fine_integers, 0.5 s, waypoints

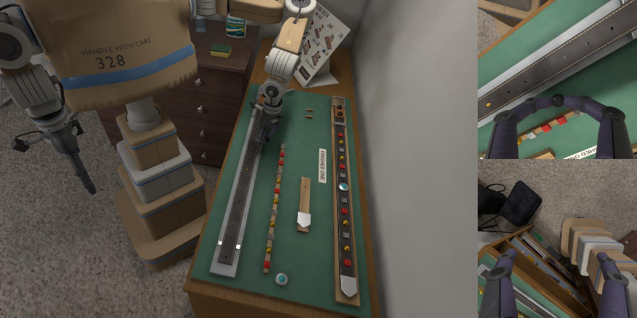R 308 -238 214, 0 1 -100, -100 1 0, 126, tips 0 -74 146, 0 74 147. L 361 319 54, 0 0 -100, -27 96 0, 14, tips 0 17 130, 0 -14 130. Base. Camera 860 -176 757, -52 39 -76, 56 83 4
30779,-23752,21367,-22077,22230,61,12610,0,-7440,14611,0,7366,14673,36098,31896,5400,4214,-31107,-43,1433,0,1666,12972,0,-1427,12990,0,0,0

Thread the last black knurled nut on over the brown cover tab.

30769,-23631,21401,-22081,22233,48,12610,0,-7436,14613,0,7360,14675,36086,32007,5374,4217,-31106,-9,38,0,1410,12843,0,-992,12805,-673,920,2070
